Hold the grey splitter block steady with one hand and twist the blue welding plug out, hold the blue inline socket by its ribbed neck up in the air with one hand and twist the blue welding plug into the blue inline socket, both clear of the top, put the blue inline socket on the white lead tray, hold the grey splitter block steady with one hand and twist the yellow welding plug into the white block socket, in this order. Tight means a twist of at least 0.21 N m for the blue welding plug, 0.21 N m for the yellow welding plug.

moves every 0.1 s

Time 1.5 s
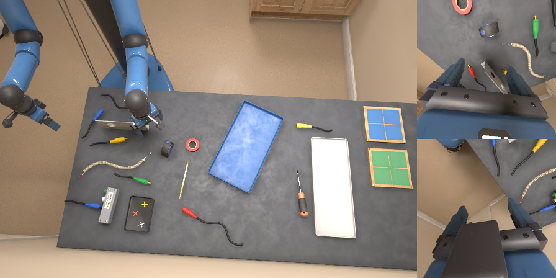C573 R330776353500600499584499446094e316741429 L435776348500600499424499435094e423742424

hold
R504499499498505499500 L496497497498497500500
R511498496495513497460 L489494492494492501478
R519498493492521494460 L482490487490486503500
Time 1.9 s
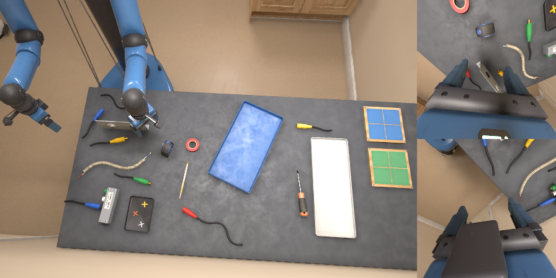C573 R333776351503600493576493435094e316742430 L432774346499600493430494428073e422742424

R526497490490529490460 L476486482487480504500
R530495488490534488500 L472483478486477506500
R531495488492535486500 L470482477487476508500
R527496489494531486500 L474484480489479509500
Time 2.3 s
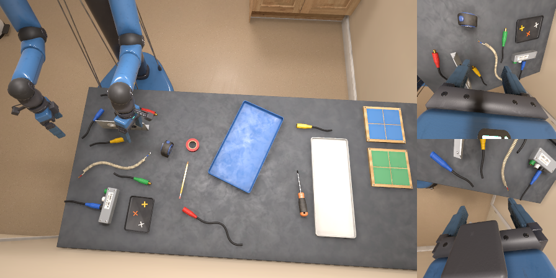C573 R346774346513596476532472409090e318743433 L419767336495596472460473412072e419743426

R522497491497524488500 L480488484491484508500
R514498494499515492460 L488493490495491505500
R505499498499506497474 L495497496498497502500
hold
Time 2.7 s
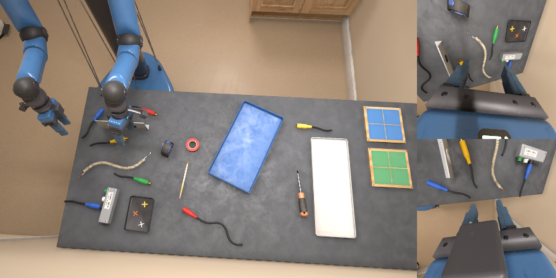C573 R351773344517594470511468406042e319743434 L415764333493594465473465410072e417743426

L500499501500500500500
R500499500
hold
hold
hold
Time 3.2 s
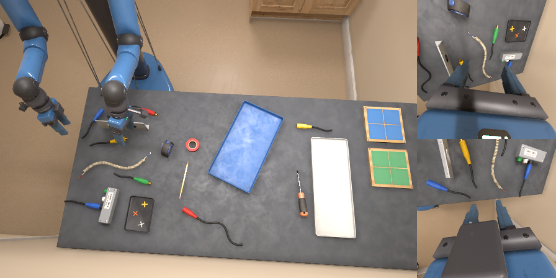C573 R351773344517594470511468406042e319743434 L415764333493594465473465410072e417743426

B500496502
L500500500 B499487508
B498476517
B498465524
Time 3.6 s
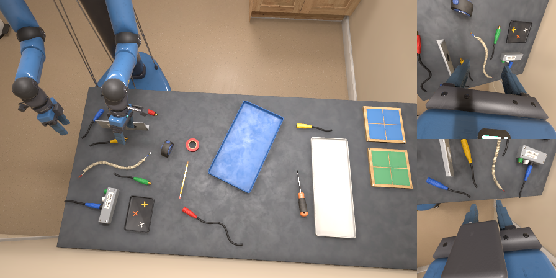C573 R350773344518594471515468406042e315743434 L414765336494594465477465409072e413743428

B498456529
B498451532
B498449534
B498450534
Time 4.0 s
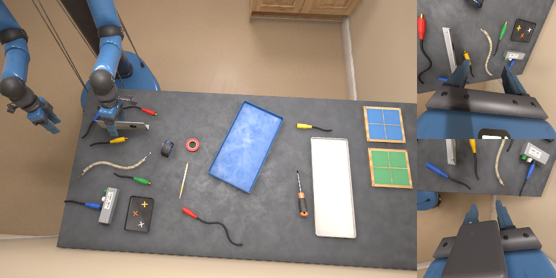C573 R341773346521594473524468408042e300743431 L406764343498594465486465408072e398743435

B499454532
B499461527
B499470520
B499482512
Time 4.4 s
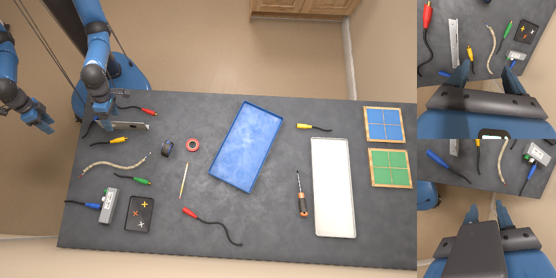C573 R335773345523594475531468410042e287743427 L400764348501594465493465407072e384743439

B500492505
B502494504
B506487509
B510476515
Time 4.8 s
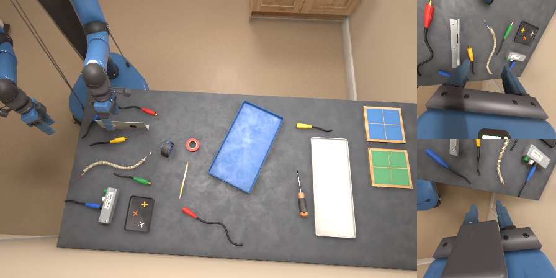C573 R336773344523594475534468411042e284743424 L401765348501593464495464407072e381743439

B515467519
B519459523
B522452528
B524447532
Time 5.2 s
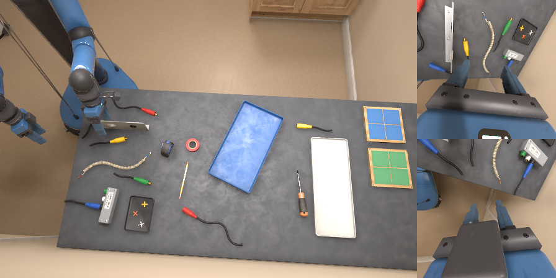C573 R328773333526594477540468414042e272743411 L392764342505594465502465406072e368743432

B526445535
B528443536
B528441536
B527441536
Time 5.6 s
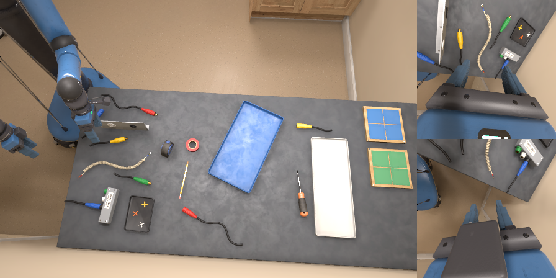C573 R323773319528594480550468419042e258743390 L386764335508594466513465407072e351743422

B526444535
B525448532
B522453529
B519459525
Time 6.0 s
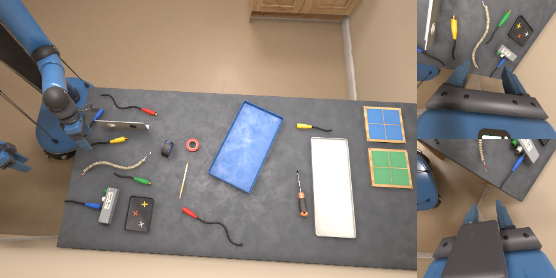C573 R318773305530594483557468424042e247743370 L379764327512594467522465409072e336743411

B515467520
B511476515
B506485509
B503494504
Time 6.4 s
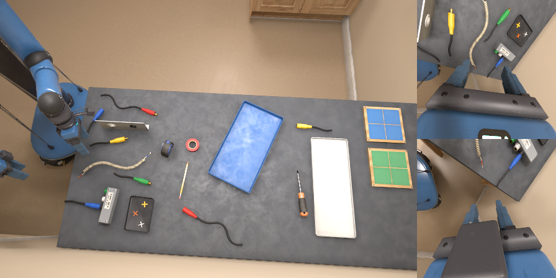C573 R317773299530594484560468427042e242743359 L377764324513594467525465410072e330743404

B503497503
B507493505
B512488509
B517484512
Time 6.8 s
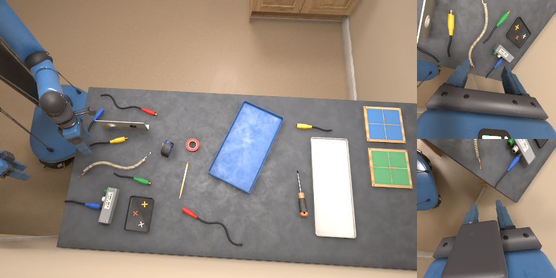C573 R319773297531594484562468428042e242743355 L379764324513593467527464411072e329743402

B522479515
B526475518
L500500499 B529473520
B530472522
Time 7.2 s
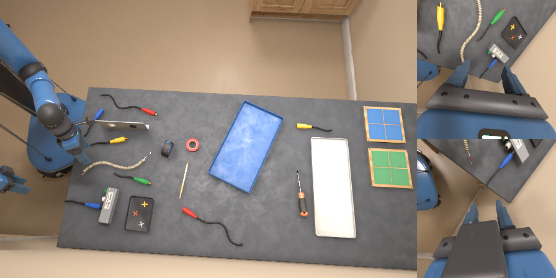C573 R322773284532594487566468432042e243743340 L380764314516594468532465412072e326743391

B531471523
B532470524
B532470523
B531471522
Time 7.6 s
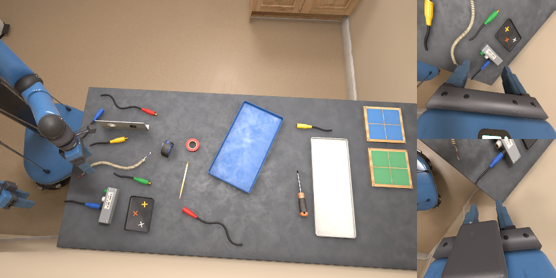C573 R328773271532594489570468437042e245743320 L384764305518594469539465415072e324743378

B529474520
B525476518
B521480516
B517484513
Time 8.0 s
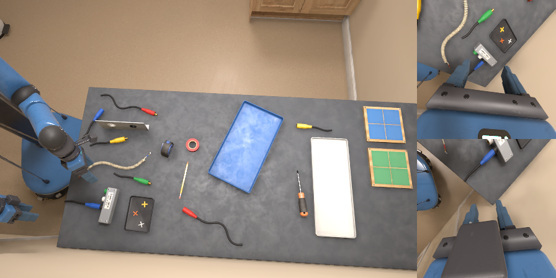C573 R333773260533594491574468440042e247743305 L387765297519594471543465417072e323743367

B512489509
B507493505
hold
hold
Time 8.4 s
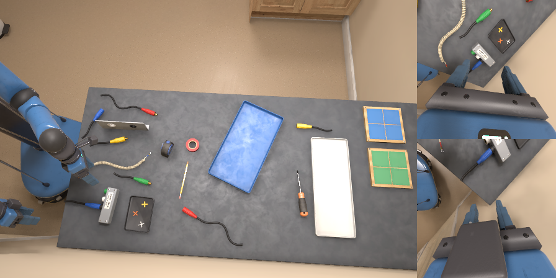C573 R334773258533594491575468441042e248743300 L387764295520594471544465417072e323743363

hold
hold
hold
hold
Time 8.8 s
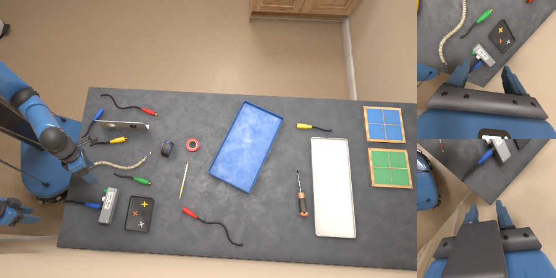C573 R334773259533594491575468441042e248743300 L387764296520594471544465418072e323743363

R500501499
R500504500e500504500 L500504500e500504500
R500509501e500510500 L500510501e500510500
R500515501e500517500 L500516501e500517500
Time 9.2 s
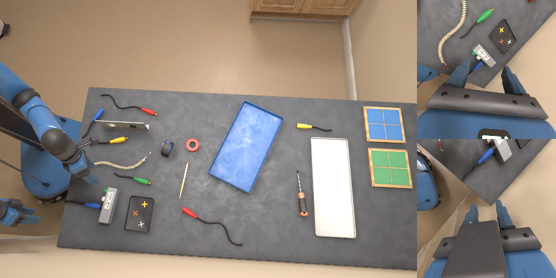C573 R334776258533594491575468441042e248746300 L387768296520594471544465417072e323745363

R500521500e500520500 L500520500e500520500
R500525500e499521501 L500525500e499521501
R500524500e499521501 L500525500e499521501
R499521500e499521500 L500521500e500521500
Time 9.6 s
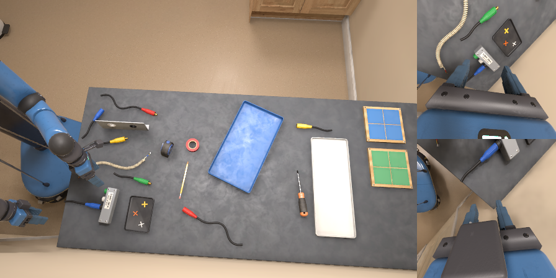C573 R334787258533594491575468441042e248755300 L388779296520594471544465417072e323755364

R499519500e500520500 L499519500e500520500
R500519500e500520500 L499519500e500520500
R500520500e500520500 L500519500e500520500
R500520500e500520500 L500520500e500520500
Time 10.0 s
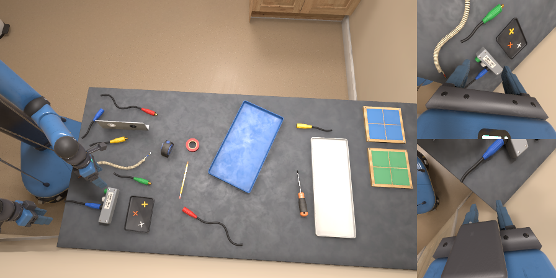C573 R334796258533594491575468441042e248764300 L387787296520594471544465418072e323764364

R500519500e500520500 L500520500e500520500
R500520500e500520500 L500520501e500520500
R500519501e500520500 L500518501e500520500
R499519501e500520500 L499519500e500520500
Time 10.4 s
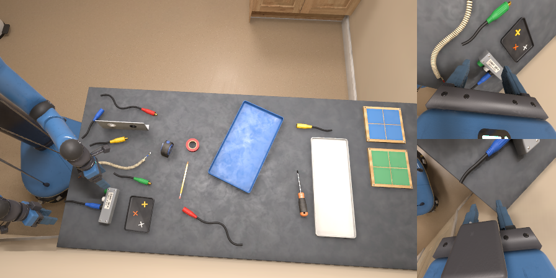C573 R334805258533594491575468441042e248773300 L387796296520594471544465418072e323773364

R499519500e500520500 L500519500e500520500
R500518500e500520500 L500519500e500520500
R500514500e502519499 L500515500e501519499
R500509500e502514499 L500508500e502514498
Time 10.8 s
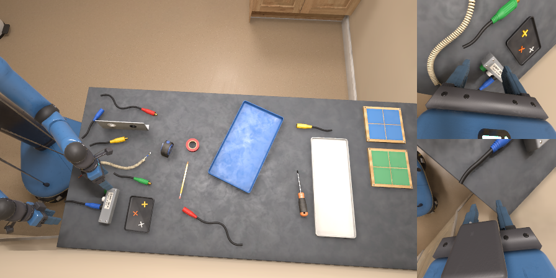C573 R334813258533594491575468441042e248782300 L387804296520594471544465417072e323782363

L500502500
hold
hold
hold
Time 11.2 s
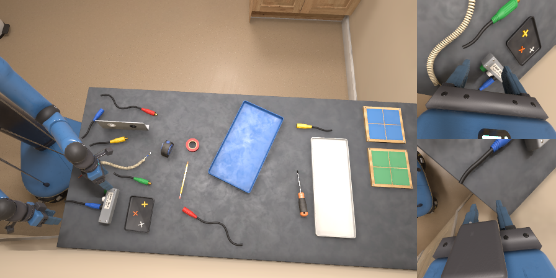C573 R334813258533594491575468441042e248783300 L387804296520594471544465418072e323783363

hold
R504496503505508499500 L499499491496494504500
R510491507511516497500 L497498480492487508500
R515488511517524496500 L496497469488481513500
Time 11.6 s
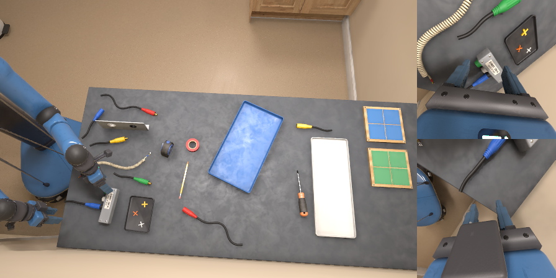C573 R337810261535594496562474426042e250782299 L387803290516592465558463428072e325782362

R519487513522530496500 L495496463485477517500
R523487513525533497500 L495494460484475520500
R525490513527533499500 L495493460484475523500
R527493511527531500500 L496493462485478525500
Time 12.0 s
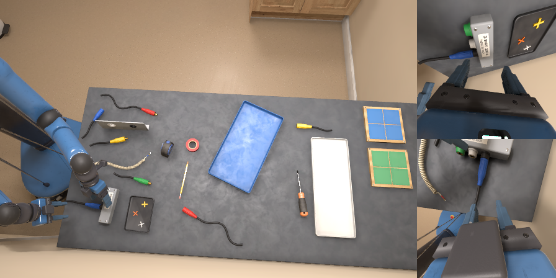C573 R348805266540591513517507402042e256778295 L384801272503586448590475464072e329779356

R529495509528529502500 L497495465486481524500
R529497507528527504500 L498507473491487517500
R529500505526523504500 L498518482495494509500
R523510505518515503500 L499513491
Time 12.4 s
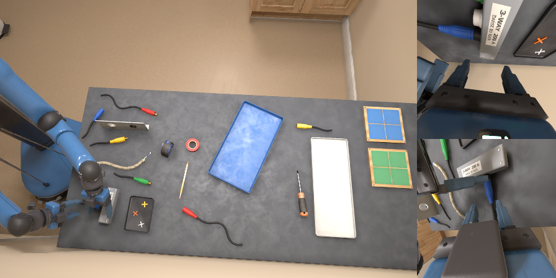C573 R361805269544584533480545413042e265771289 L383805261494579439598493481072e332776353

R514517505509508502500 L499504498499499500500
R506513504504503500500
L499499501500500500500
hold
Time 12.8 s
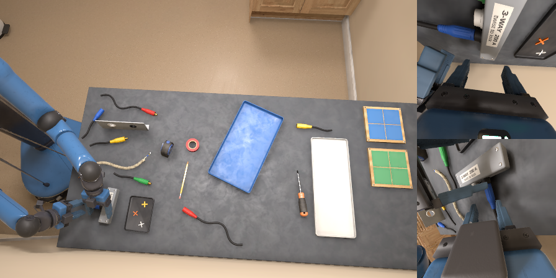C573 R363810270545582535476550417042e267769288 L383805261494579438598493482072e331776353

L501500500
hold
L500501500
L500506498
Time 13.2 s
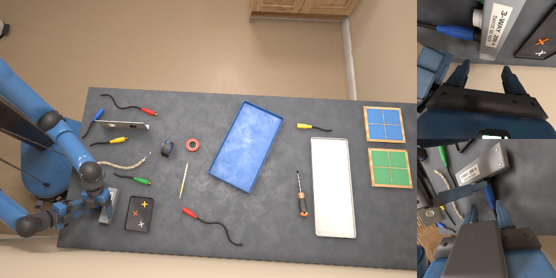C573 R363810270545582535476549417042e267769289 L383806261494579438598493481072e332776353

L501512495
L501517493
L501519493
L501517494
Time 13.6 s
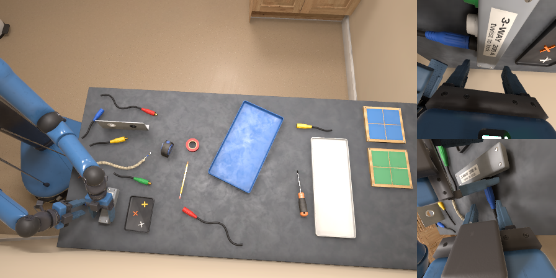C573 R363810270545582535476549417042e267769289 L384814258494579438598493481072e332775352

L500513495500499500500
L499509497
L499505498
hold
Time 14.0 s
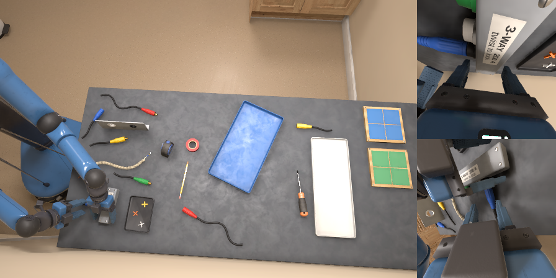C573 R363810270545582535476549416042e267769289 L384817257494579438598493482072e332774351

hold
L500500500500500500484
hold
hold
hold
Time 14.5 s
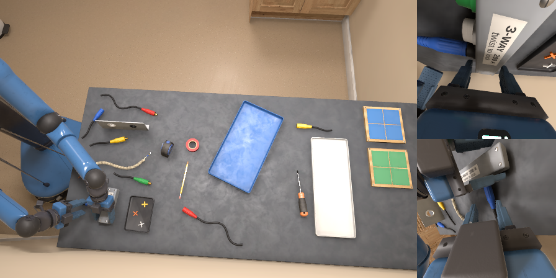C573 R363810270545582535476549417042e267769289 L384818257494579438598493482056e332774351

L500500500500500499460
L500500500500500500460
L500500500500500500460
L500500500500500500490
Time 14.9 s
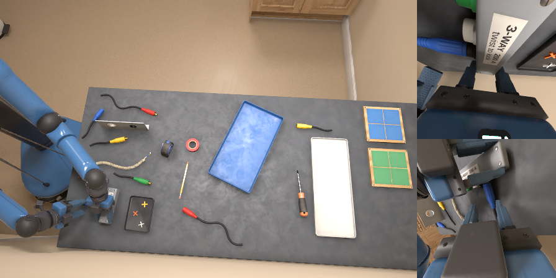C573 R363810270545582535476549416042e267769289 L384818257495579438598493482044e332774351

L500500500500500500490
L501501500501500504490
R501500500500500500494 L502501500501500508500
R506503500 L503500500502500511500
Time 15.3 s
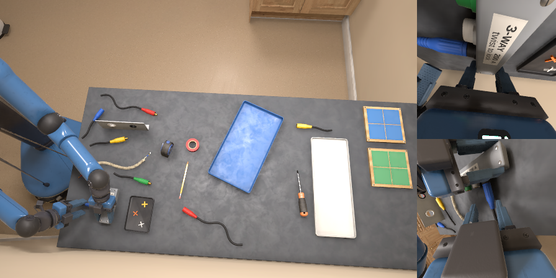C573 R364810270545582535476549416042e267769289 L384818257488579440598501482044e335772350

R510506500 L503498500502500513500
R513510501 L503499500502500512500
R514511502 L502499500502500509500
R511511503499500500500
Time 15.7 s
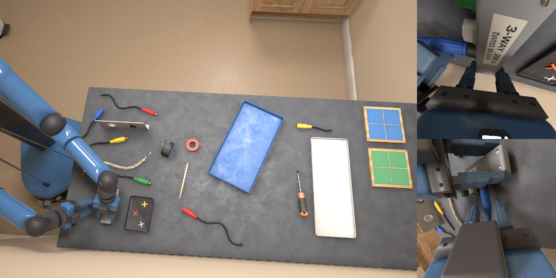C573 R369814271545582535476549416036e272765288 L385817256476577442597517482044e341766346

R508509503
R504507502
R503503501500500499500
R501501501
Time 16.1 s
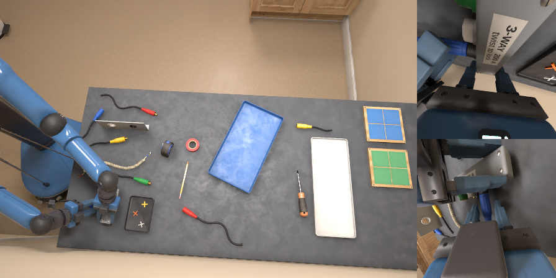C573 R371817271546582535476549416036e274763288 L385817256476578441597516482044e342766346

hold
hold
R500500500500500500464
hold
R501500500
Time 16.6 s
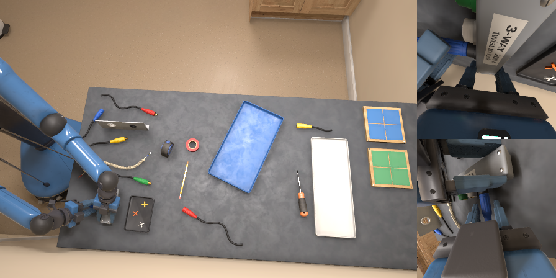C573 R371817272546582535476549416026e274763288 L385817256476578441597516482044e342766346

hold
hold
R500500500
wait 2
R500500500494499501500
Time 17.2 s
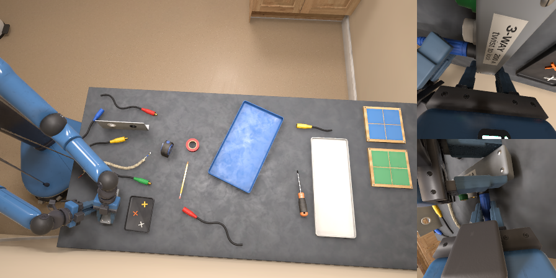C573 R371817272545582534476548416020e274763288 L385817256476578441597516482044e342766346

R500500499487498502500
R500500499481497503500
R500500499477496504500
R500500498475496504500 L500500501501500501500
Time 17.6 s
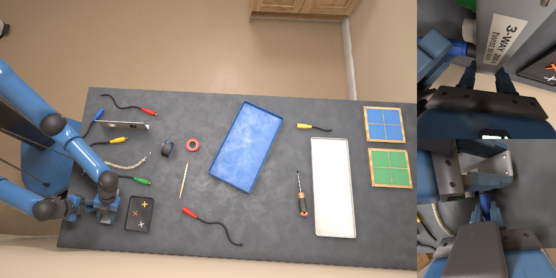C573 R371817271539591510479520404020e274766294 L385817256476578442597516482044e342766346

R500500498475495504500
R500500498475495504500
R500500498476496504500
R500500498476496504500
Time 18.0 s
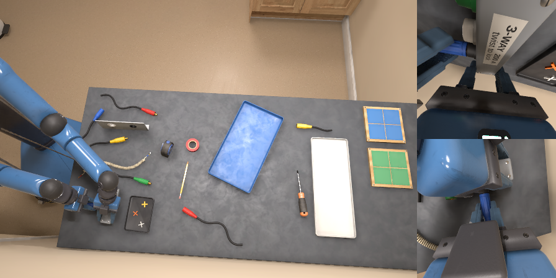C573 R371817271533591477486481403020e274768302 L386817256476577442597517482044e342765346

R500500498476496504500
R500500498480496504500
R500499499484497503500
R500500499489498502500
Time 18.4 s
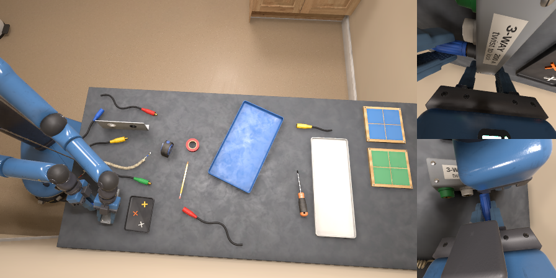C573 R371817270531583453492453412020e274769309 L386817256476578442597517482044e342765346

R500500499495499501510
R500500499498500500500
hold
R500500499500500500500
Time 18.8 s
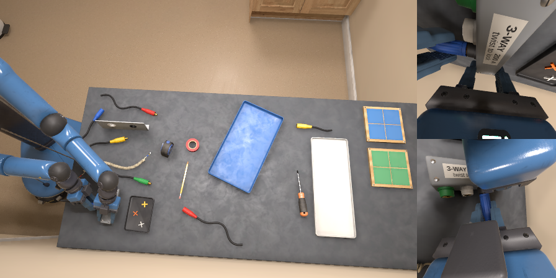C573 R371817270531581451493450414028e274769310 L386817256476578442597517482044e342765346

hold
hold
R500500501502501500500
R500500501507502499500
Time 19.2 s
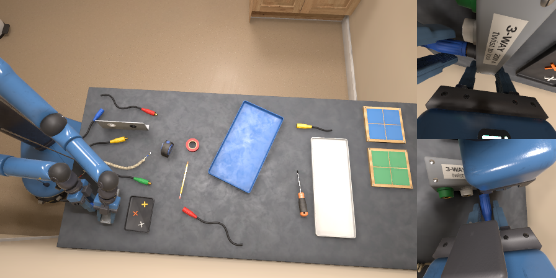C573 R371817270530583453493453412030e274769310 L386817257476577442597517482044e342766346

R500499501514503498500
R500499501522504497500
R500500502528504496500
R500501502530505495500
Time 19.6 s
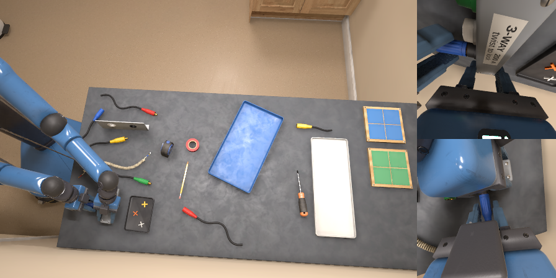C573 R371817271533593482485486402030e275768303 L386817257476578442597517482044e342766346

R500500502531505495500
R500499502531505495500
R500499501530505495500
R500500501526505496500
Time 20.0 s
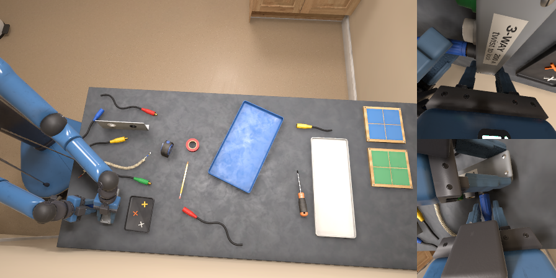C573 R372817271541589521478532408030e274765293 L386817257476577442597517482044e342766346

R500499501520504497500
R499500501513502498500
R500499500508501498470
hold
